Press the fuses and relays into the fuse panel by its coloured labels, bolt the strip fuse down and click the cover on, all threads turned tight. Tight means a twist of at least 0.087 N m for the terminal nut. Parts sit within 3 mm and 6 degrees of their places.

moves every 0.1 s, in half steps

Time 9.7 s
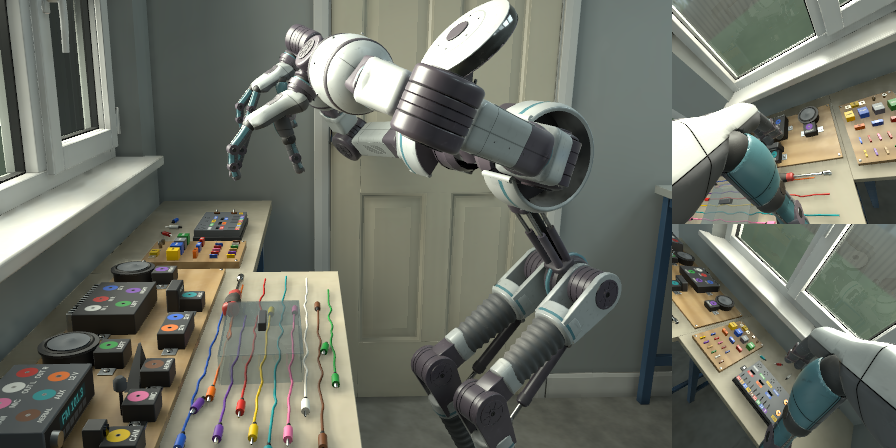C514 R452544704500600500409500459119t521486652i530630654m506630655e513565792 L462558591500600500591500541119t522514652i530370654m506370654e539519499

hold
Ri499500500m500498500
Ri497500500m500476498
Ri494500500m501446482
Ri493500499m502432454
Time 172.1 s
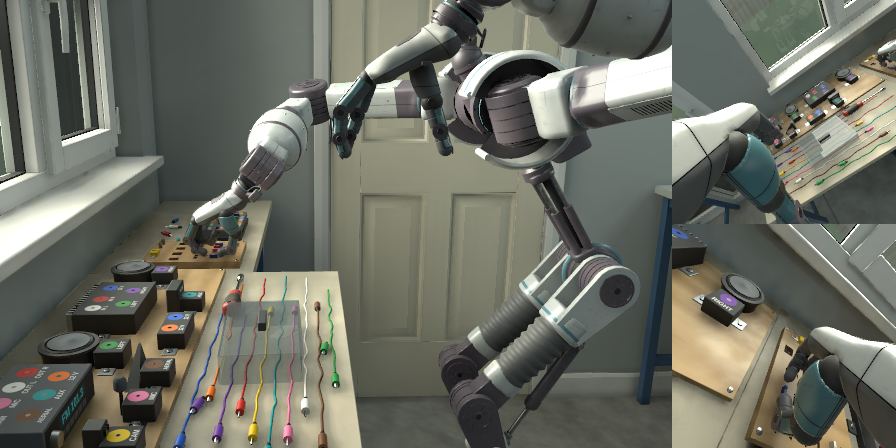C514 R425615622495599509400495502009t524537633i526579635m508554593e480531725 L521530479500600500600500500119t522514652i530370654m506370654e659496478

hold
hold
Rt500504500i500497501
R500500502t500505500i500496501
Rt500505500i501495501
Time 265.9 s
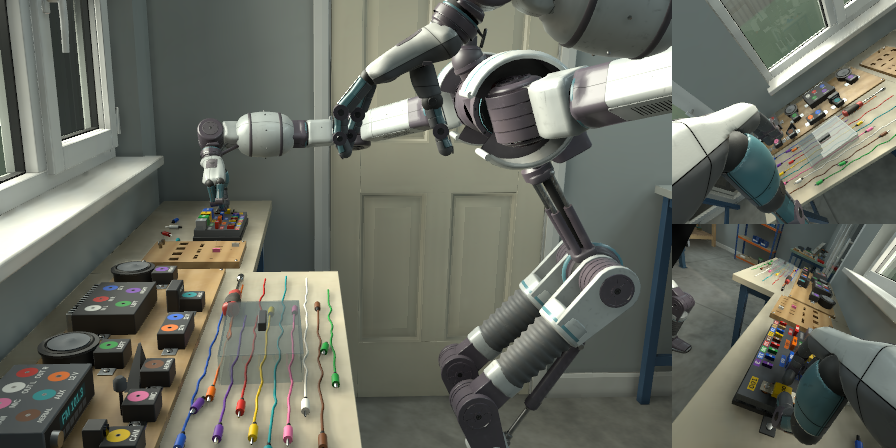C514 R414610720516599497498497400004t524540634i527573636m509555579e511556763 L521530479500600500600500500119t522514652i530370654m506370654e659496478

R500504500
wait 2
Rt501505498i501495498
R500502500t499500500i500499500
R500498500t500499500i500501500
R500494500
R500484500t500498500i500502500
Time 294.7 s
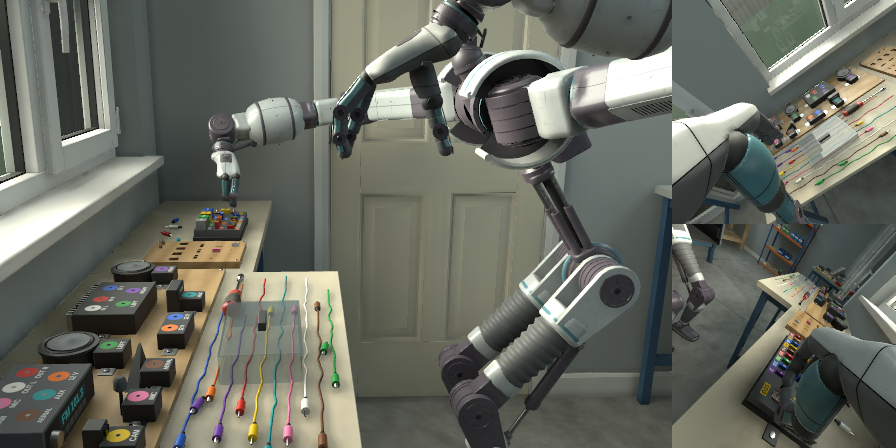C514 R420608720502600493516493402000t524546633i527570636m509556580e517537773 L521530479500600500600500500119t522514652i530370654m506370654e659496478

R498512500
R500508500
R500504500
R500504500
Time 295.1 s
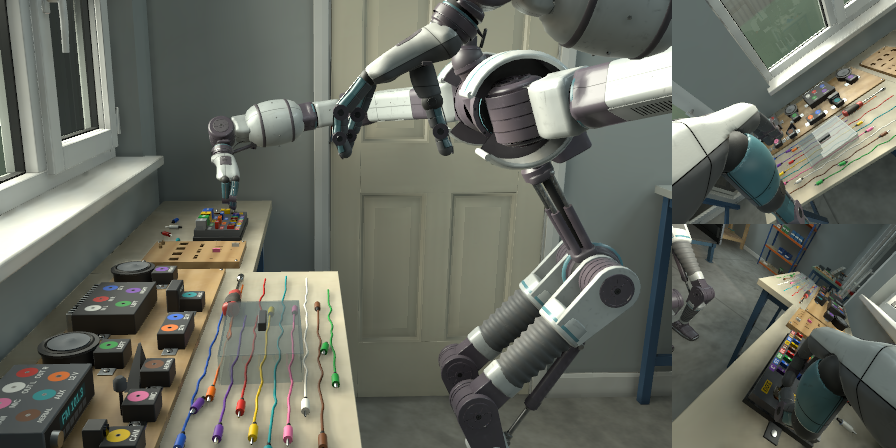C514 R420609720502600493516493402000t524546633i527570636m509555581e516538772 L521530480500600500600500500119t522514652i530370654m506370654e659496478

hold
hold
R500498500t501503499
R500494500m500500501
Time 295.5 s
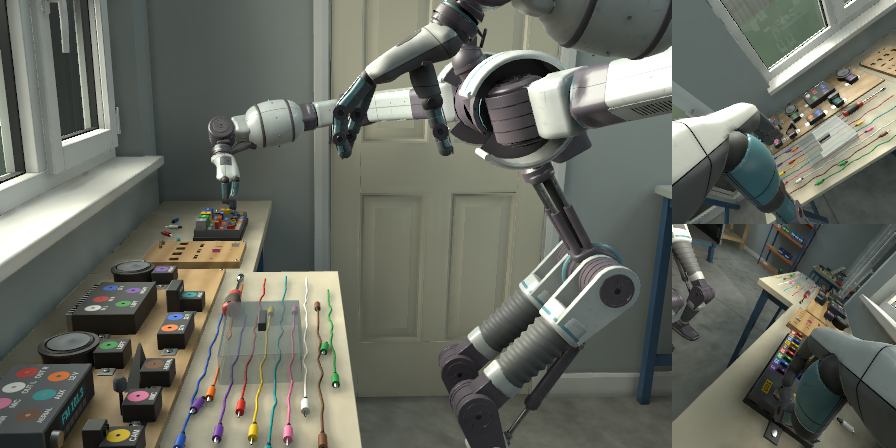C514 R420609720502600494516493402000t524546633i527570636m509555581e516538772 L521530479500600500600500500119t522514652i530370654m506370654e659496478

R498494500t501502500
R496496502m500500502
Rm500500502
Rt500502499i500498499m500500502
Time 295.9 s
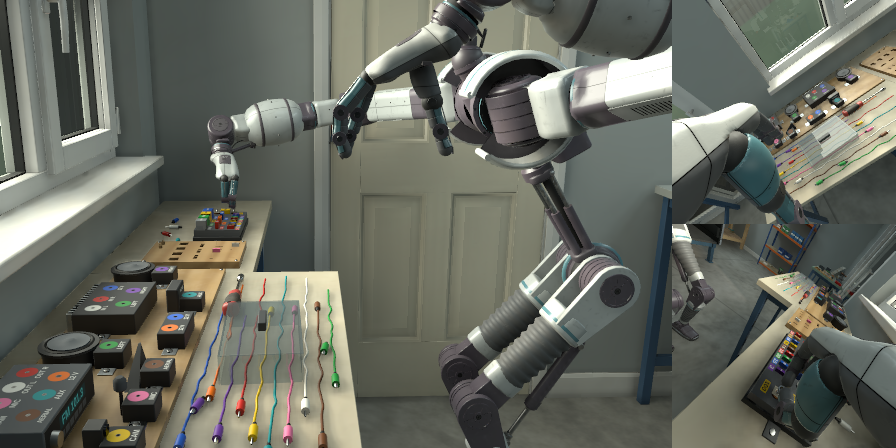C514 R420608720502600493516493402000t524546634i527569636m509555583e516538772 L521530479500600500600500500119t522514652i530370654m506370654e659496478

Rm500500502
hold
hold
R498502500
hold
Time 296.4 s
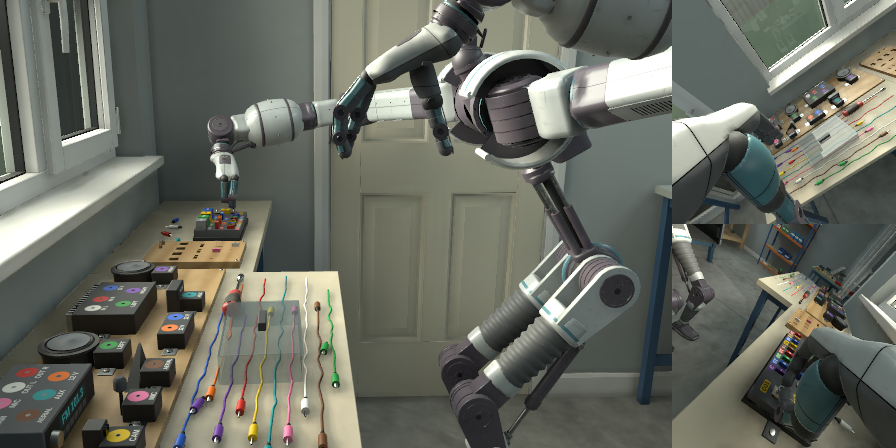C514 R419608720502600493516493402000t524546634i527569636m509555585e516538772 L521530479500600500600500500119t522514652i530370654m506370654e659496478

R500504498
R500506498
hold
hold
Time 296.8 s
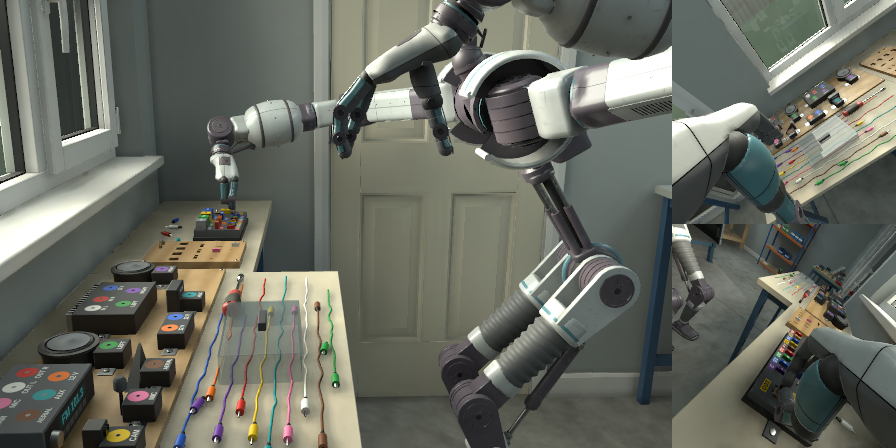C514 R419609720502600494516493402000t524546633i527569636m509555585e516538772 L521530479500600500600500500119t522514652i530370654m506370654e659496478

hold
R502502502
R502504502
R502504500
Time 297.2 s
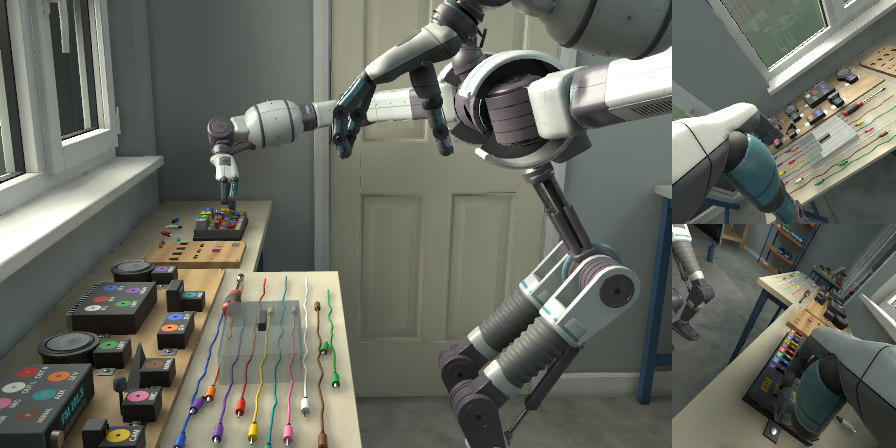C514 R419610720502600493516493402000t524546633i527570636m509555585e516538772 L521530479500600500600500500119t522514652i530370654m506370654e659496478

R500504500
R500504500
hold
Rt501503499i501497498
Rm500500499
Rt501502499
Rt500501500i500499500
Rt500499500i499500500m500500501
Ri500501500m500500501
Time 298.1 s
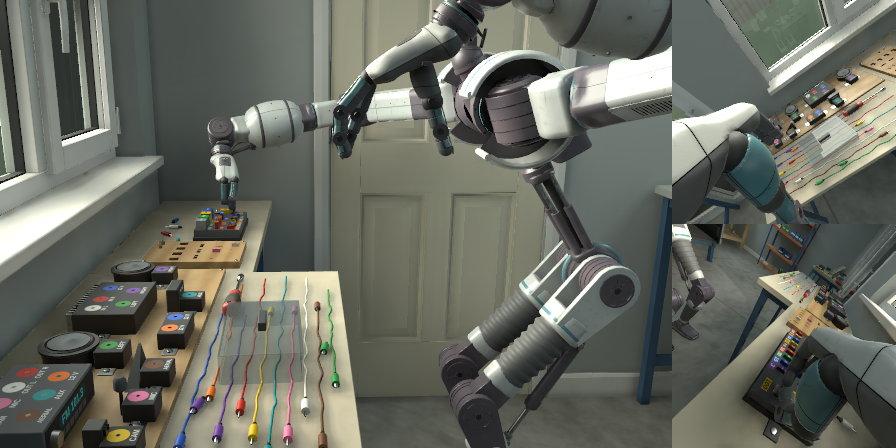C514 R419610720502600494516493402000t524546633i527570636m509555585e516538772 L521530479500600500600500500119t522514652i530370654m506370654e659496478

Rt500498500
Ri500502500
Rt500495501i499504500
Rt500493501i499504500
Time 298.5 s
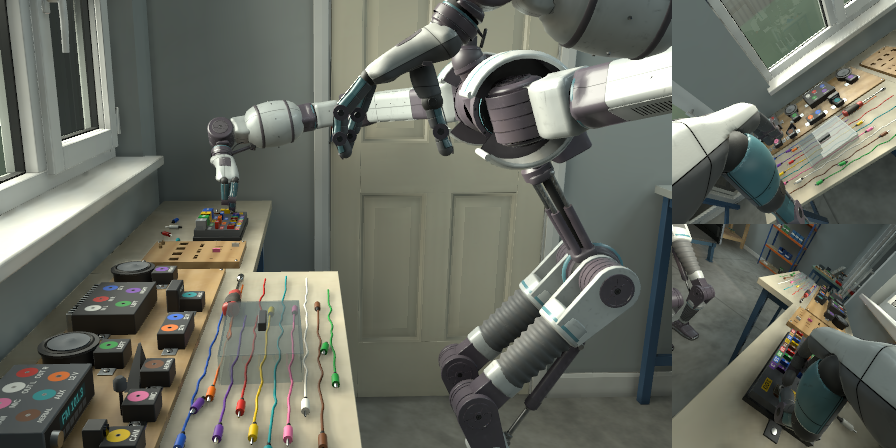C514 R420610720502600494516493402000t524545632i527573636m509555585e516538772 L521530479500600500600500500119t522514652i530370654m506370654e659496478

Rt500493501
Rt500494501
R500502500t500495502i500501500
R500500500
